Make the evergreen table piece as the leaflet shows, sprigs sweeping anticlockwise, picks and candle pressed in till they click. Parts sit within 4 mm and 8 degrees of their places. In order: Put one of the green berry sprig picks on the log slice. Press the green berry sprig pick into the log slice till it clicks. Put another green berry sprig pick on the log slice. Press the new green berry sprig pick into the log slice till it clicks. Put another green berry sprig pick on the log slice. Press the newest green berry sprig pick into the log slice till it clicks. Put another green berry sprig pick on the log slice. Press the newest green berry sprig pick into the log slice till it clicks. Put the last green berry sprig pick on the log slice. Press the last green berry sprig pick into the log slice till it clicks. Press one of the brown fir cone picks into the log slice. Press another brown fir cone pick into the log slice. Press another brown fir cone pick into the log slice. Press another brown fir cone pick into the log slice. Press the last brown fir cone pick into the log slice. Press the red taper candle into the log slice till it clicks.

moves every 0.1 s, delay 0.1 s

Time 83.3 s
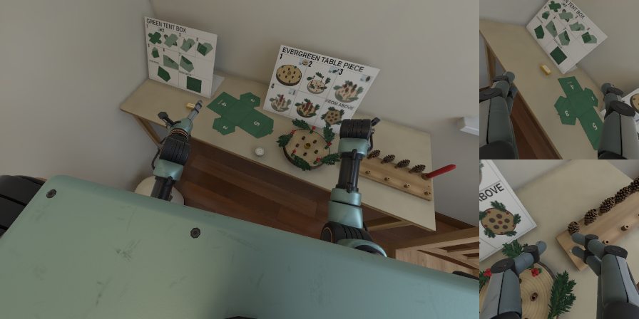C563 R620651347557573538555500417038t500472645i512527647m488527647e569624251 L450632363488538592583453531126t500575645i512426647m488426647e436628235

R519510490509497488500
R518514492507497491500
R516518496504498494500
R513520499
R509520501
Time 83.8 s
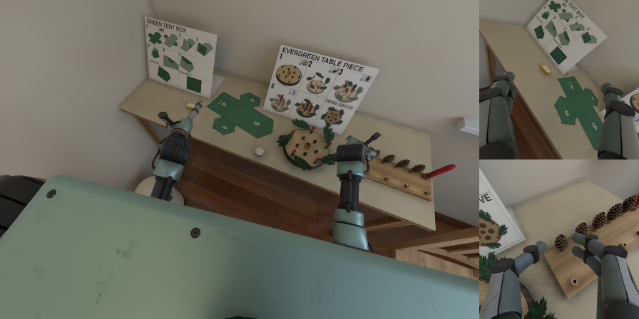C563 R630658344566557549559500420038t500472645i512527647m488527647e572628238 L450632363488538592583453531126t500575645i512426647m488426647e436628235

R507517502
R503509501
R501502500
hold
R499499499
hold
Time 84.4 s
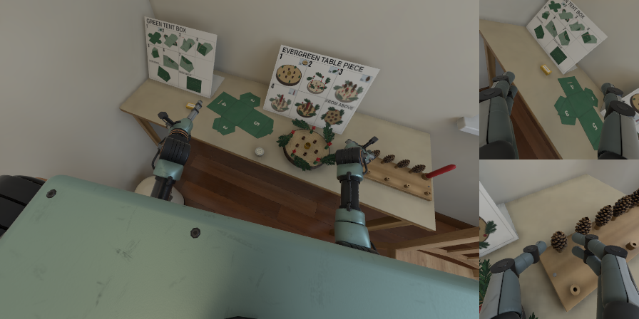C563 R633664345566557549559500419038t500472645i512527647m488527647e574627239 L450632363487538592583453531126t500575645i512426647m488426647e436628235

hold
hold
R499499500
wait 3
R504504502
R509509505
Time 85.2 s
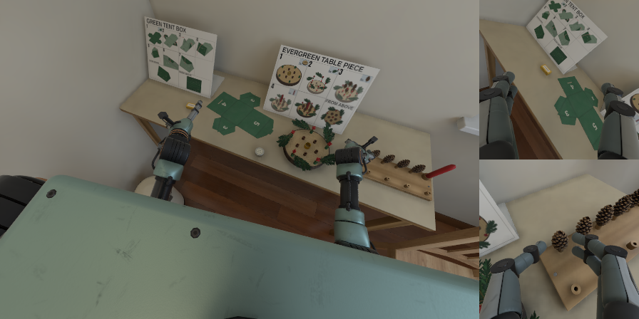C563 R633665345566557549559500419038t500472645i512527647m488527647e574627239 L450632363487538592583453531126t500575645i512426647m488426647e436628235

R511510506
R509509505
R505505503
R501501500
hold
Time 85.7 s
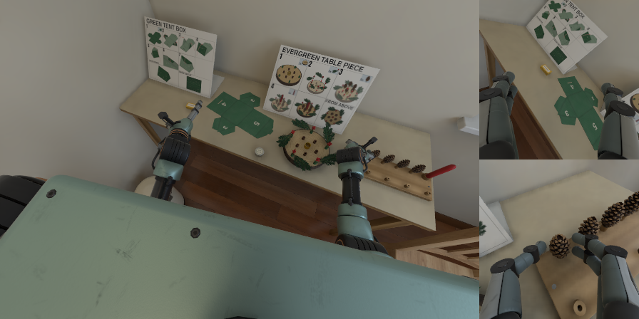C563 R637670348566557549559500419038t500472645i512527647m488527647e576626243 L450632363487538592583453531126t500575645i512426647m488426647e436628235

Rt500504500i500496500m500496500
Rt500505500i500495500m500495500
Ri500495500m500495500
Rt500505500i500495500m500495500
Rt500499500i500495500m500499500
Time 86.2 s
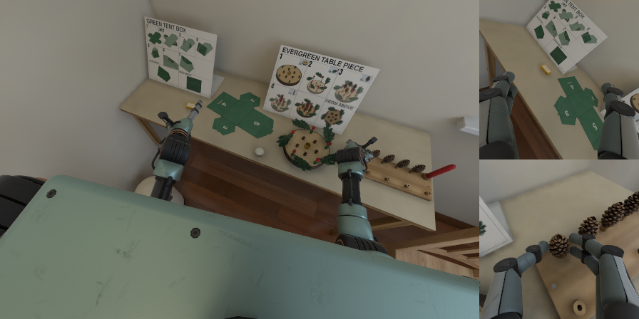C563 R637670348566557549559500419030t500476645i512522647m488524647e577626243 L450632363487538592583453531126t500575645i512426647m488426647e436628235

Rt500499500i500495500
Rt500504499i500498499m500497499
Rt500513497i500494498m500491498
Rt500517495i500492497m500488497
Rt500514495i500491497
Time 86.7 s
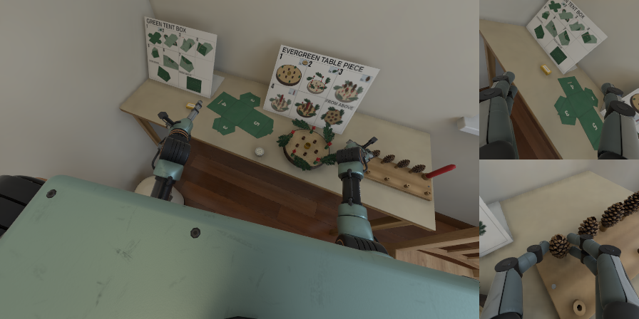C563 R637670348566557549559500419026t500478645i512519646m488523647e577626243 L450632363487538592583453531126t500575645i512426647m488426647e436628235

Rt500514495i500490497m500487496
Rt500513495
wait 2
R500498500499500500500
R500497500
R500495500499500500500
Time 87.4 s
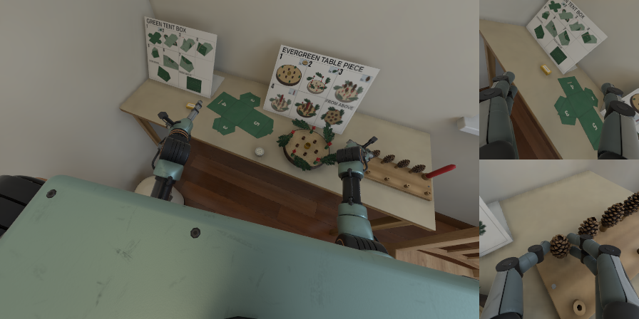C563 R637669348566557548559499419025t500479645i512519646m488523647e577626244 L450632363487538592583453531126t500575645i512426647m488426647e436628235

R499494499
R500494499
R500494499
R500492499
R499490499
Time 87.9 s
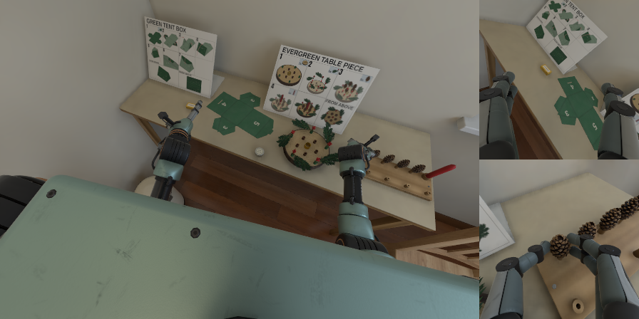C563 R637667348566558548559499419025t500479645i512519646m488523647e577626244 L450632363487538592583453531126t500575645i512426647m488426647e436628235

R499484499
R499477500
R495473501
R488472503500498500500
R479478505500493500500
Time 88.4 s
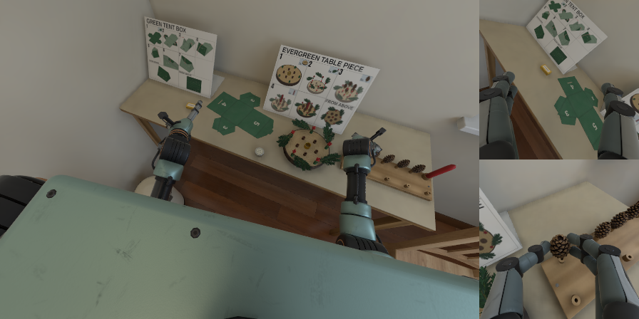C563 R635656349566558548560499420025t500479645i512519646m488523647e577626243 L450632363487538592583453531126t500575645i512426647m488426647e436628235

R473486507500487500500
R470493507500483500500
R470497507500482500500
R471499507500481500500
R473500507501481500500
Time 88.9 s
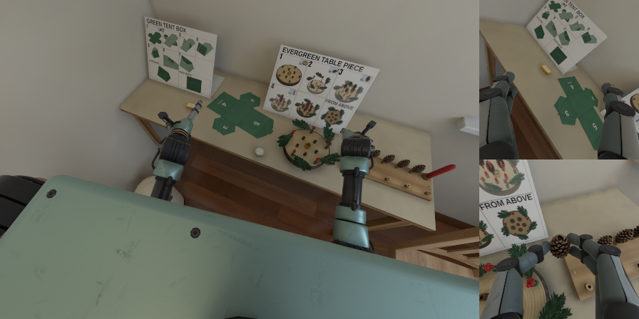C563 R620651353551558564579498439025t500479645i512519646m488523647e572627240 L450632363487538592583453531126t500575645i512426647m488426647e436628235

R473499507501481500500
R474499507500481500500
R475499507500480500500
R475499507500480500500t500515495i500488496m500485495
R475499507500481501500t500517494i500487496m500483495
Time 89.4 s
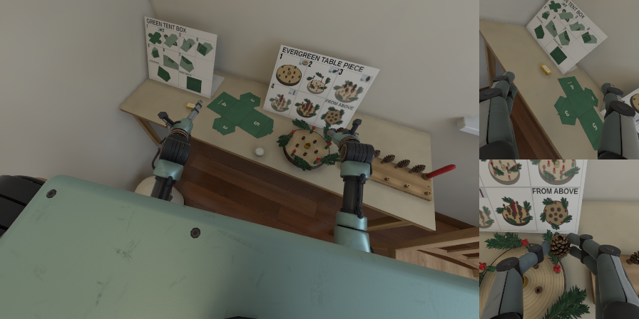C563 R605651358525558578596498471025t500479645i512519646m488523647e572628236 L450632363487538592583453531126t500575645i512426647m488426647e436628235

R474499507500480501500
R472499508500480500500t500517493i500487495m500483494
R470499509501481500500
R469499509500482500500
R470501508500484500500t500518493
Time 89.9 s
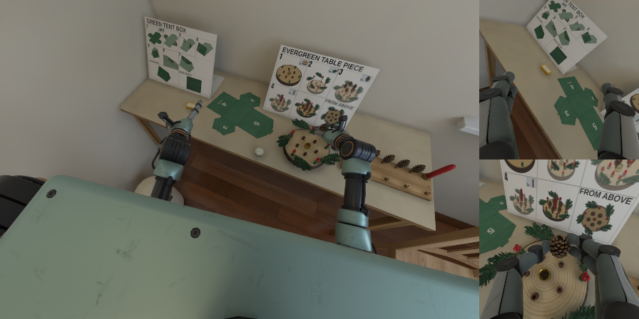C563 R589651363495558581600499507024t500479645i512519646m488522647e573628238 L450632363487538592583453531126t500575645i512426647m488426647e436628235

R476508507500490500500
R482516505500495501500
R490519502
R497518499
R499511498
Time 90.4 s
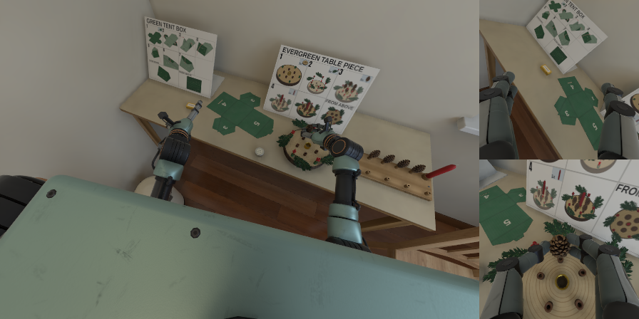C563 R579658366484558580598499520024t500479645i512518646m488522647e569627242 L450632363487538592583453531126t500575645i512426647m488426647e436628235

hold
R500499499
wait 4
R501498499
hold
hold
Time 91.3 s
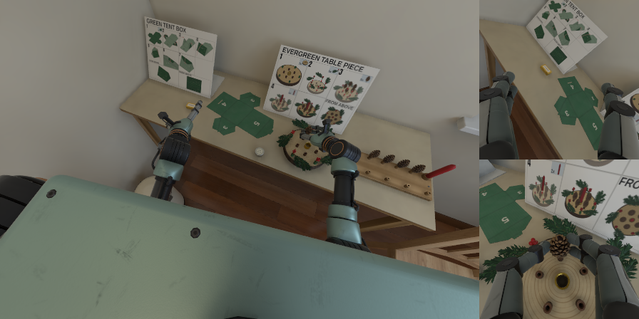C563 R579660366484558580598499520024t500479645i512518646m488522647e569627241 L450632363487538592583453531126t500575645i512426647m488426647e436628235

hold
R499503500500500499500
R499507500
R499507500
R500506499
R500506499
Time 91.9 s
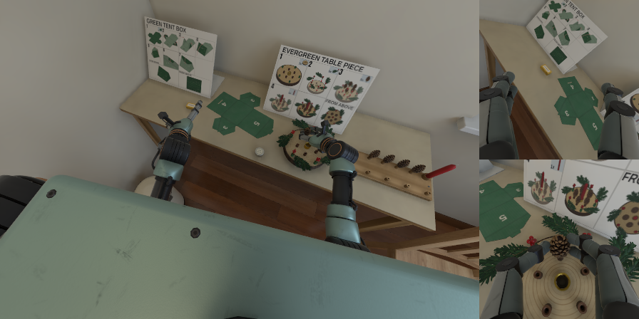C563 R579663366485558580598498520024t500479645i512518646m488522647e569627242 L450632363488538592583453531126t500575645i512426647m488426647e436628235

R500505499
R500503499
hold
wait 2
R500500499t500526488i500481492m500477491
R500502499t500531484i500477490m500473489
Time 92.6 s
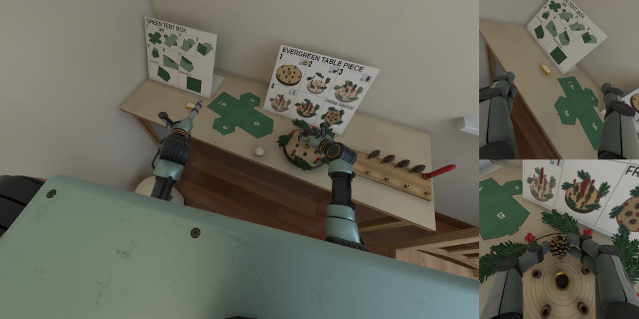C563 R579665366485558580598498520024t500479645i512518646m488522647e569627242 L450632363487538592583453531126t500575645i512426647m488426647e436628235

R500505500
R500506500i500477490m500472488
R500507499t500532483i500475489m500471487
R500510499
R500512499
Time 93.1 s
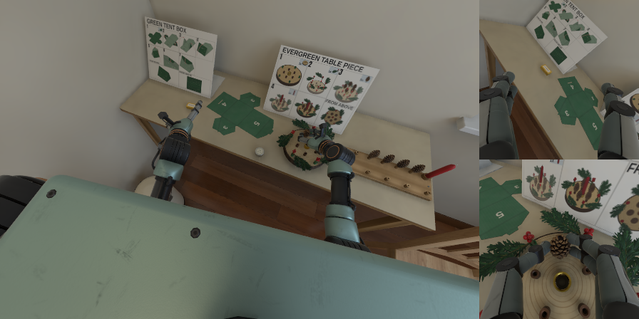C563 R579667367485557581598498520023t500480645i512518646m488522646e569627243 L450632364488538592583453531126t500575645i512426647m488426647e436628236

R500515498498500500500m500471488
Rm500472489
hold
hold
R500506499
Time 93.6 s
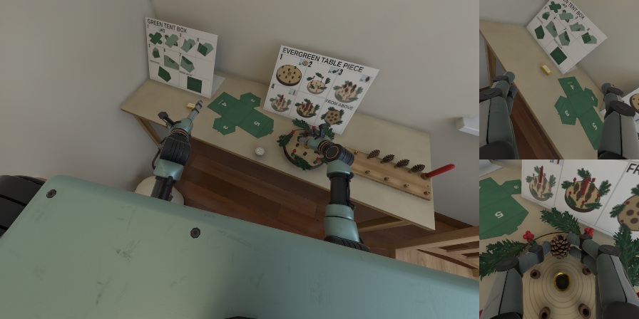C563 R579667367486557581598497519023t500480644i512518646m488522646e569627244 L450632364488538592583453531126t500575645i512426647m488426647e437628237

R500499499t500525488i500481492m500479492
R500498499t500509497i500493498m500492498
R500498499t500499500i500501500m500501500
Rt500498500i500502500m500502500
Rt500498500i500503500m500503500
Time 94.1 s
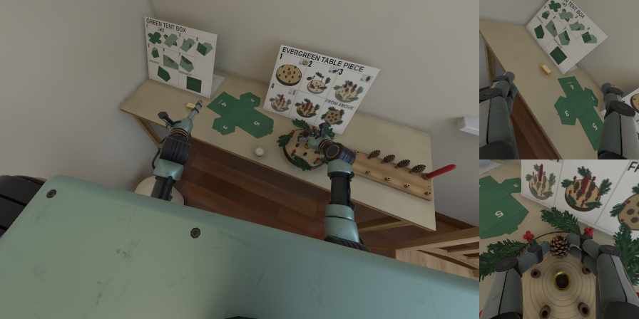C563 R579666366485559580598498519027t500478645i512520646m488524647e568627242 L450632363488538592583453531126t500575645i512426647m488426647e436628235

Rt500497500i500504500m500503500
Rm500503500
Rt500498500i500504500m500501500
Rt500498500i500503500
Ri500503500
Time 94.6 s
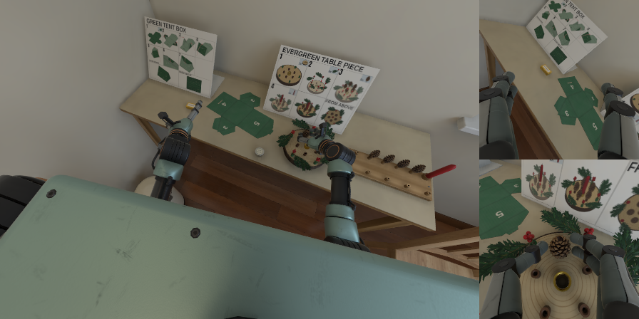C563 R579666366485558580598498519035t500474645i512525646m488527647e568627242 L450632363487538592583453531126t500575645i512426647m488426647e436628235

Rt500498500
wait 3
R500489496
R501478492
R504468488500503500500
R509465485500506500500
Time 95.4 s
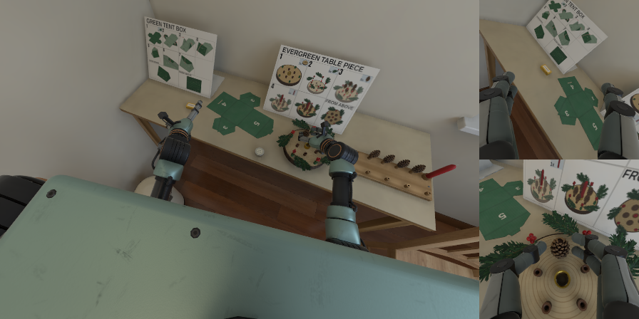C563 R579662364485558580598498519037t500472645i512527646m488527647e569628240 L450632363487538592583453531126t500575645i512426647m488426647e436628235

R519473483500511500500
R529485483500516500500
R533493484500518500500t500500501
R533497486500518500500
R532499486500518500500
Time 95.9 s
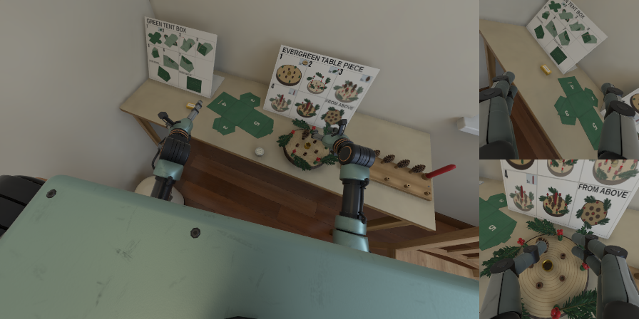C563 R591650356504559581600498497038t500472645i512527646m488527647e571629233 L450632363488538592583453531126t500575645i512426647m488426647e436628235

R529499487500519501500
R528499487500519501500
R528499487500519500500
R528499488500518500500
R528499488500518500500
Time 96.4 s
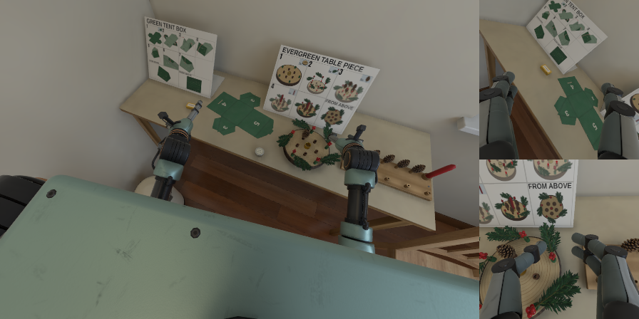C563 R608650349531559575593499463038t500472646i512527646m488527647e573629229 L450632363488538592583453531126t500575645i512426647m488426647e436628235

R529499488500519500500
R530499488500519500500
R533499486500519500500
R533500486500518500500
R531502488500515500500
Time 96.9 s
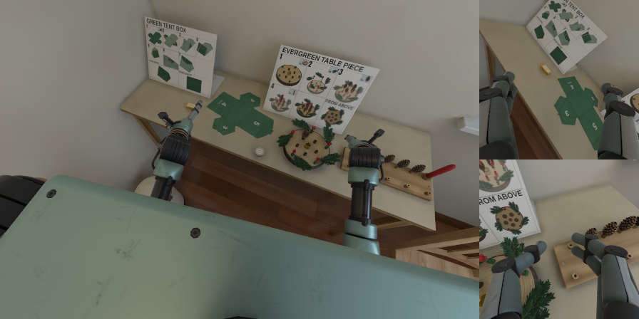C563 R626650343554559560574500433038t500472646i512527646m488527647e577628231 L450632363488538592583453531126t500575645i512426647m488426647e436628235

R527504490500512500500
R524508492499508500500
R521512496500505500500
R517517499
R513520500
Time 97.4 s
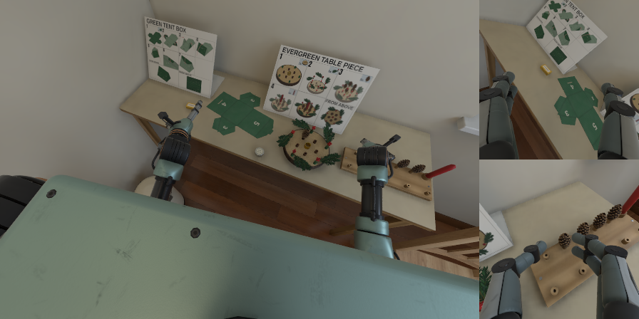C563 R641654338564560548560500420038t500472646i512527646m488527647e584626233 L450632363488538592583453531126t500575645i512426647m488426647e436628235

R509520502
R506516503
R503509501
hold
hold
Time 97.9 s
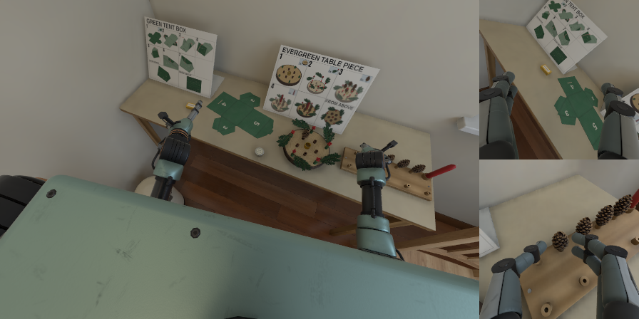C563 R646664339565560548559500420038t500472646i512527646m488527647e586625235 L450632363487538592583453531126t500575645i512426647m488426647e436628235

hold
R504505502499500501500
R508510506
R510511507
R508510505
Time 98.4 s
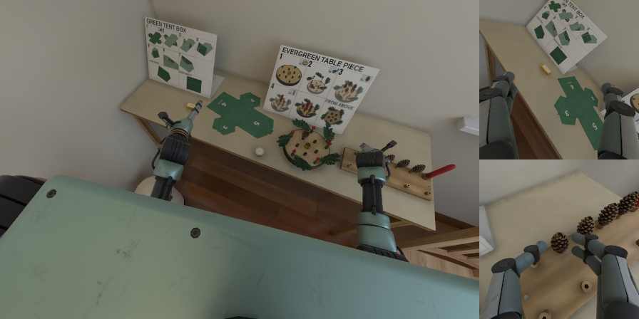C563 R648667341564561547559500420038t500472646i512527646m488527647e587625237 L450632363487538592583453531126t500575645i512426647m488426647e436628235

R505505503
hold
hold
Rt500505500i500496500m500496500
Rt500506500m500495500
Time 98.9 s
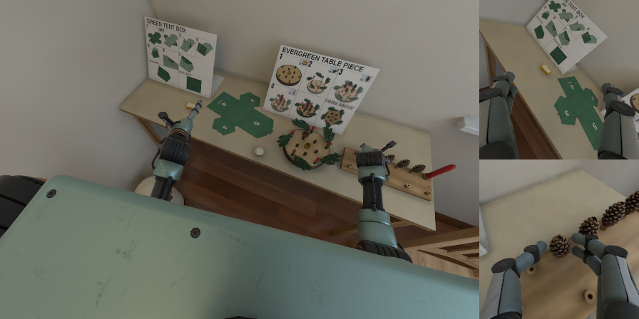C563 R650669342564561547559500420037t500472646i512527646m488527647e587624240 L450632363487538592583453531126t500575645i512426647m488426647e436628235

Rt500506500i500496500m500495500
Rt500506500i500496500m500495500
Rt500501499i500496500m500500499
Ri500496500m500500499
Rt500502499i500501500m500498499
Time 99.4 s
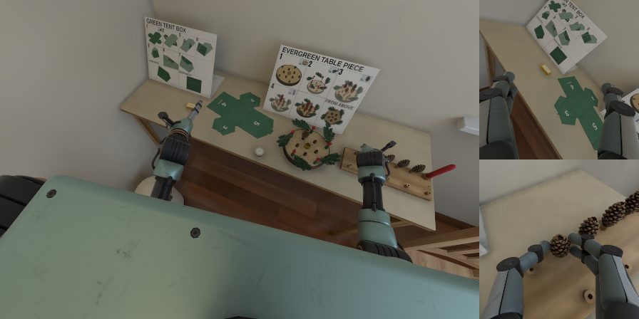C563 R650669342564561547559500420028t500477646i512521647m488524647e587624240 L450632363487538592583453531126t500575645i512426647m488426647e436628235

Rt500510498i500496499m500492499
Rt500517494i500491497m500487497
Rt500521492i500485495m500483495
Rm500482494
hold
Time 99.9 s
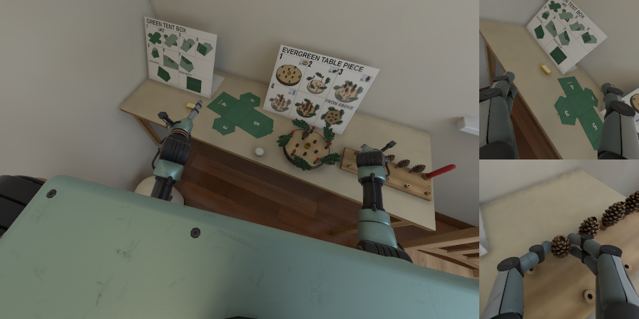C563 R650669342564561547559500420024t500481645i512520646m488524647e587624240 L450632363487538592583453531126t500575645i512426647m488426647e436628235

hold
R499498500498501499500
R499497501497501499500
R499495501497500499500
R499494500
R499494499499500500500
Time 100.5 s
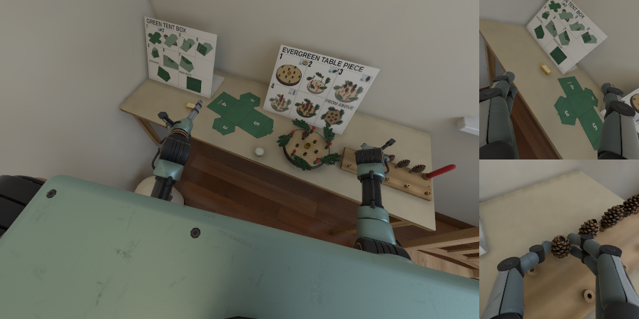C563 R650668343565561544559496419024t500481645i512520646m488524647e587624241 L450632363487538592583453531126t500575645i512426647m488426647e436628235

R500493499
R500492500
R499490499
R499484499
R499477499
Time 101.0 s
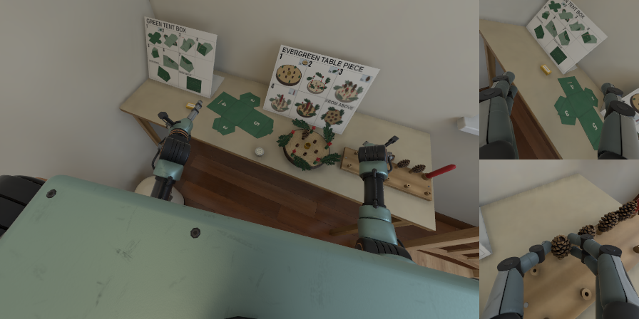C563 R650664343565562544559495419024t500481645i512520646m488524647e587623241 L450632363487538592583453531126t500575645i512426647m488426647e436628235

R494472501500499500500
R488472503500498499500
R481479505500493500500
R474486506500486500500
R472493507500483500500
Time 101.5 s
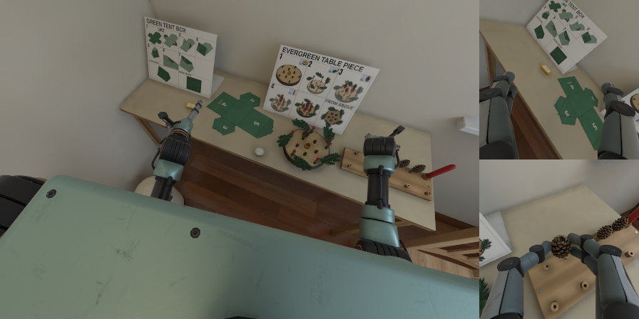C563 R643652345561562549565495424024t500481645i512520646m488524647e587624240 L450632363487538592583453531126t500575645i512426647m488426647e436628235

R472497507500481500500
R474499507501480500500
R475500506501480500500
R476499506500481500500
R478499506500481500500
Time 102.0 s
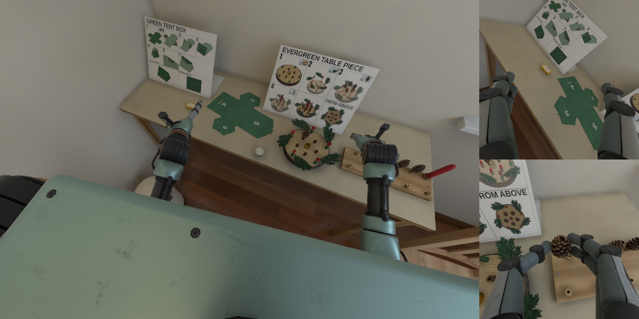C563 R628651349540562568588495452024t500481645i512520646m488524647e586625233 L450632363487538592583453531126t500575645i512426647m488426647e436628235

R478499506500481501500
R478499506500481501500
R478499506500480500500
R478499505500480500500t500518493i500486494
R477498506500481500500
